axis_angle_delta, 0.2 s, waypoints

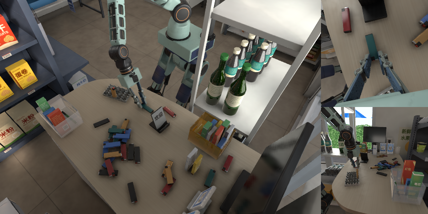R 461 172 25, -5 42 -91, 99 11 -1, 22. Base. Camera 874 769 866, -43 -47 -77, -74 67 0

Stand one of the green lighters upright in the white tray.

position: 0.0 0.0 1.3; rotation: -1.00 -0.06 0.00 0.3; gripper: 1.4
